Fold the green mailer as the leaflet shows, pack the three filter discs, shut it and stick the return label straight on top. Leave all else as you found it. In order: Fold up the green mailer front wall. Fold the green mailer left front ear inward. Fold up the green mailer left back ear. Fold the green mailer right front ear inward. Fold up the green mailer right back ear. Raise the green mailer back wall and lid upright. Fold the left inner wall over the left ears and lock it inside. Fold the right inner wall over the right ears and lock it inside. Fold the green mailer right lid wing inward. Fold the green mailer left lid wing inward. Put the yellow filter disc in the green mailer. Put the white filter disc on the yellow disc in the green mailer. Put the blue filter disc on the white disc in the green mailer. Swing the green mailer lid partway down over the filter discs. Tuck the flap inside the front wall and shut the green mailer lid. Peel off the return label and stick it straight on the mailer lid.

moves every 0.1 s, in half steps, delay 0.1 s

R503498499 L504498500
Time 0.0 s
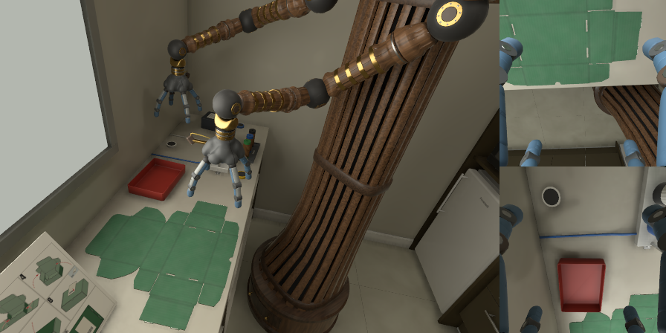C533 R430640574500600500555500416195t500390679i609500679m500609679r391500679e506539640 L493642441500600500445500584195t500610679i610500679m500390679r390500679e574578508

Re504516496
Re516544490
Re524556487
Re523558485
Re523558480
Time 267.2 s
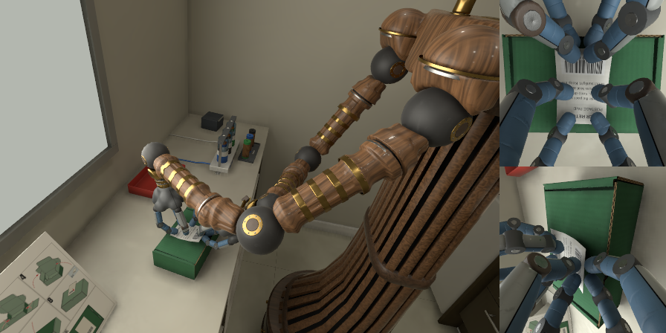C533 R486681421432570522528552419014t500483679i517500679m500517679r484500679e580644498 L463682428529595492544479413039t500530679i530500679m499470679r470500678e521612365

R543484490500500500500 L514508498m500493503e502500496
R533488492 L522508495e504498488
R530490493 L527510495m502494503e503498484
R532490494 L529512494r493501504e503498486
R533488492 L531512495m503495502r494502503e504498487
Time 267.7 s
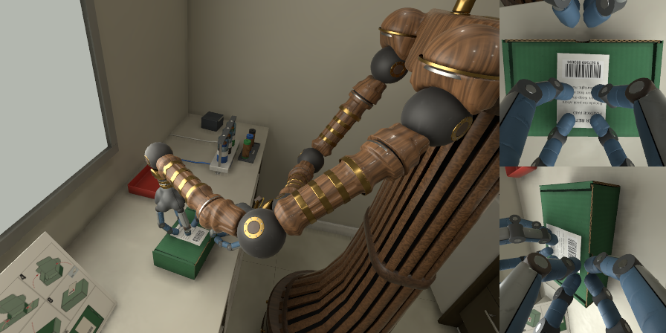C533 R495678418432570522528552419014t500483679i517500679m500517679r484500679e583645497 L466682427528596491544479413041t500530679i530500679m497469679r468497679e522612361

R526490493 L529512496r494503503e503498490
R515494496 Lm504496502r494504503
L511510501
Lm503496502r495504503
hold
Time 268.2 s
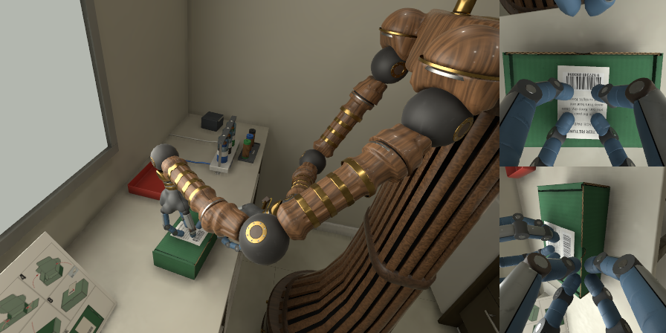C533 R501676416432570522528552419014t500483679i517500679m500517679r484500679e584646497 L470682426528596491544479413041t500530679i530500679m500469679r468499679e523611357

R505498503 L512510499m502496502r495503503
R521492503 L526510493m502496502r495502503e502496487
R534488503 L541510489r496502503e503488472
R539488502 L548510488m501497502e503484468
R539488502 L546512489e501482471
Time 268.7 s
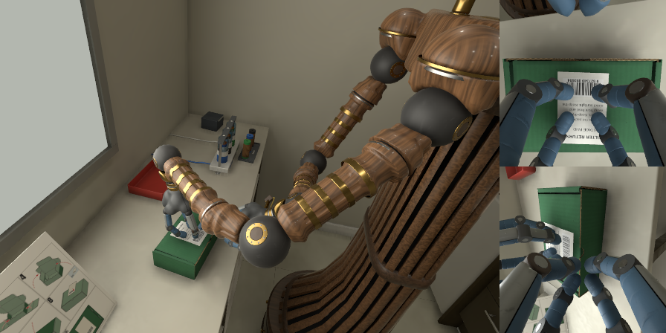C533 R505674416433571522528552419014t500483679i517500679m500517679r484500679e587647497 L474682424528596491544479413041t500530679i530500679m501469679r469500679e524608351

R537486502 L543510490e500480473
R537488502 L543508490m500497501e502482474
R537490502 L544508488m500497501e509494478
R534490503 L540508491
R520492501 L527508495m499498501r495500502
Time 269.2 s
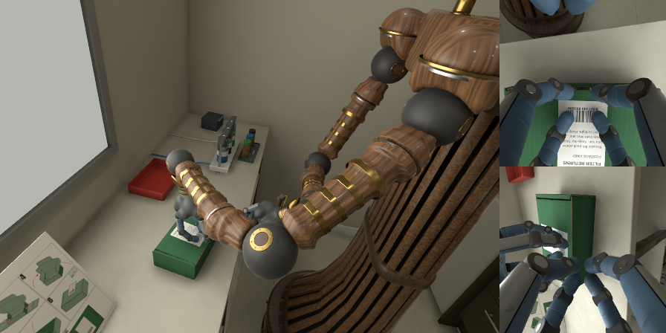C533 R515671417432571522528552419014t500483679i517500679m500517679r484500679e592649498 L484683421528596491544479413041t500530679i530500679m501469679r470501680e526605343

hold
R501500503 Lr496499501
hold
R503498504t500496500i504500500m500504500r495500500 L504496500m499499500
R505490512t500490500i510500500m500510500r490500500 L505464498r496498502e484472492
